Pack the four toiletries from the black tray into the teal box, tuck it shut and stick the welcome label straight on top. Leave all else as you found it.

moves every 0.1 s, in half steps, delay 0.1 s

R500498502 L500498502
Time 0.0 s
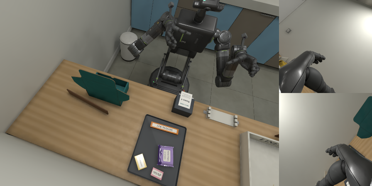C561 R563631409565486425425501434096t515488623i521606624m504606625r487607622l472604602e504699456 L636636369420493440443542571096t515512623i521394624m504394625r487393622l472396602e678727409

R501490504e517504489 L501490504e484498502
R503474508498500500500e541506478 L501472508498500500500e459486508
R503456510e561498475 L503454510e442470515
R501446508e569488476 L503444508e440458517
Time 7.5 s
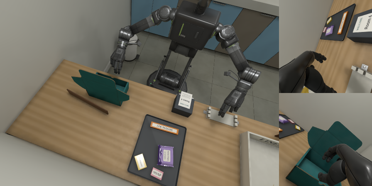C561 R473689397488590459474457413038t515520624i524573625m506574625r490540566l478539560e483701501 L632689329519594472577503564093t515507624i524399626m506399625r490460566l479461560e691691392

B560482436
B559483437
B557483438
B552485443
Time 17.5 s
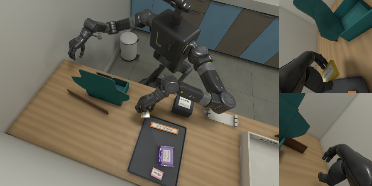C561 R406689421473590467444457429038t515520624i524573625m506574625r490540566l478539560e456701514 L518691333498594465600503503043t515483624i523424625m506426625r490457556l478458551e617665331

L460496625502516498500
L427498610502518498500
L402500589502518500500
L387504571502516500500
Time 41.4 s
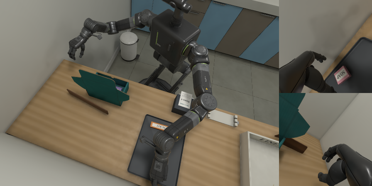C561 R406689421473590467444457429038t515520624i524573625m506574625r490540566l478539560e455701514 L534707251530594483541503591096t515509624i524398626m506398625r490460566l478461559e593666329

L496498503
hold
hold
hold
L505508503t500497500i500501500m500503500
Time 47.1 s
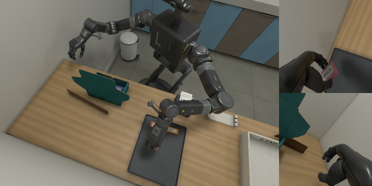C561 R406689421473590467444457429038t515520624i524573625m506574625r490540566l478539560e456701514 L529693292520594472575504566037t514479624i524427626m507427625r490457556l478458551e614663331

L488494639502530500500
L486492639502530500500
L486494639502532500500
L486494638502532500500e483494496
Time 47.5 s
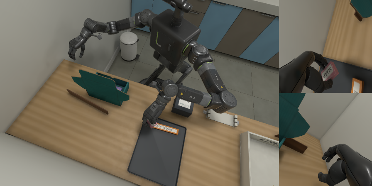C561 R406689421473590467444457429038t515520624i524573625m506574625r490540566l478539560e455701514 L526692317514594468587504550037t515479624i523427626m507427625r490457556l478458551e616663331

L482494638502532498500e467488493
L475492635502532498500
L456494628502534500500
L436498616502534500500
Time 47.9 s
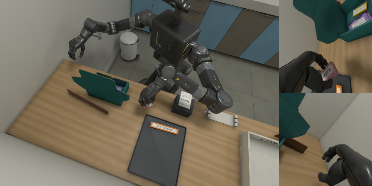C561 R406689421473590467444457429038t515520624i524573625m506574625r490540566l478539560e455701514 L521691345507593465596503528037t515479624i523427626m507427625r490457556l478458551e610661330

L411500598502534500500t501487498i500507499m499508498
L397502580502534500500t501489498i500506499m499506498e382494511
L385502569502532500500
L384502562500532502500t502487497m500507498
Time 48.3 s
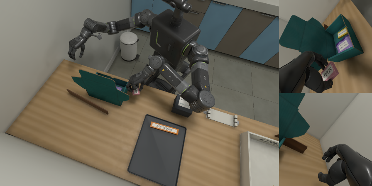C561 R406689421473590467443457429038t515520624i524573625m506574625r490540566l478539560e455701514 L501691364500594465600502504037t515479624i524427626m506427625r490457556l478458551e587661330

L383502558500532502500t502485497i499507498m500508498
L381502556500532502500t502483496i499508498
L379502556500532502500
L381506554500530502500e410502550
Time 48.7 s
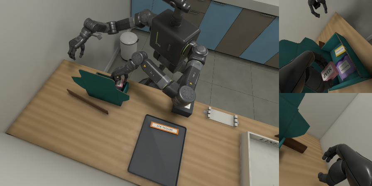C561 R406689421473590467443457429038t515520624i524573625m506574625r490540566l478539560e455701514 L476692377492594466598501481037t515479624i524427625m506428625r490457556l478458551e565662337

L388518547500528502500e422506550
L398534537501524504500
L424560517501514504500
L449580499
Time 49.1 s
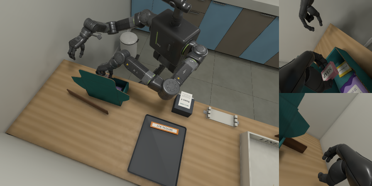C561 R406689422473590467443457429038t515520624i524573625m506574625r490540566l478539560e455701514 L453698387486594469593502463037t515479624i524427625m506427625r490457556l478458551e547663348

L476588491
L493582491
L499566494
L501550496t500489498i499506499m500506498
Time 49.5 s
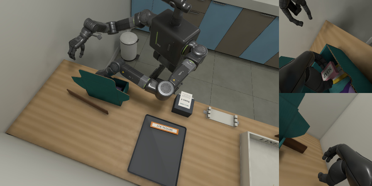C561 R406689421473590467443457429038t515520624i524573625m506574625r490540566l478539560e455701514 L447715386485594469593502462037t515479624i524427625m506427625r490457556l478458551e544673351

L502534498e502512502
L504522497
Li500505499
L504502499
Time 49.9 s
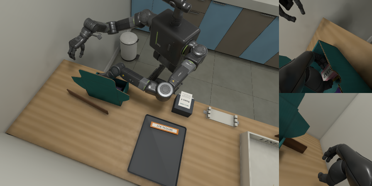C561 R406689422473590467443457429038t515520624i524573625m506574625r490540566l478539560e455701514 L447722385485594469593503462037t515480624i523427625m507428625r490457556l478458551e545677352

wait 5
L504496499
hold
hold
hold
L502500500t500494499i500503499m500503499
Lt499500500i500501500m500501500
L502494500t500501500i500499500m500499500
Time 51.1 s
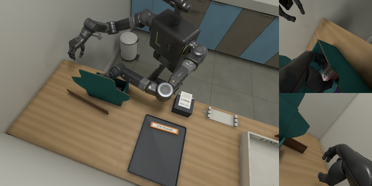C561 R406689421474590467443457429038t515520624i524573625m506574625r490540566l478539560e455701514 L447722385485594469593503463038t515480624i524427625m507427625r490457556l478458551e545677351

L502482500t500501500i500498500m500498500
L502466500t500501500i500497500m500497500
L502450502t500502500i500497500m500497500
L504426499t500508500i500492500m500492500r500502504l500501503
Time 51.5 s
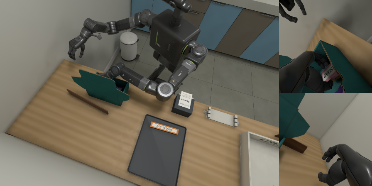C561 R406689421474590467443457429038t515520624i524573625m506574625r490540566l478539560e455701514 L447719385485594469593503462042t515482624i524425625m507425625r490457556l478458551e545676351

L506408499t500513500i500487500m500487500
L518402495t500513500i500488500m500487500r500502507l501502506
L533410493502496500500l500501503
L566430480510478501500r500500503l501502503e537464466
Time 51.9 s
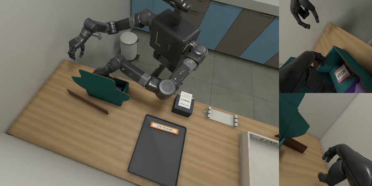C561 R406689422474590466443457429038t515520624i524573625m506574625r490540566l478539560e455701514 L449700385485594469593503463068t515495624i524411625m507411625r490459561l478460555e546665349

L595454472516462500500r500500502l501501503e558478455
L614478465518456499500r500500502e575494449
L622488464520456499500r500500502
L626494463520456499500r500500502l500500501
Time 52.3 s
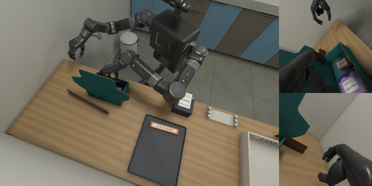C561 R406689421474590466444457429038t515520624i524573625m506574625r490540566l478539560e455701514 L469692379491597477599506488072t515497624i524410625m507410625r490459564l479461558e561663338

L626494463520454499500l500500501
L626496461520454499500
L623498458520454499500
L620498448520454499500e612498479
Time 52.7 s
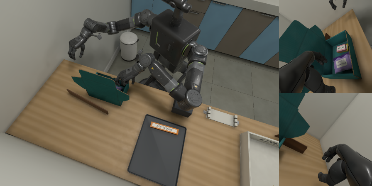C561 R406689421474590466443457429038t515520624i524573625m506574625r490540566l478539560e455701514 L492691373495599487598507517072t515497624i524410625m507410625r490459566l479461559e576665332

L614502437520454501500
L608504422519454505500
L598510411516454510500
L588512400514454512500
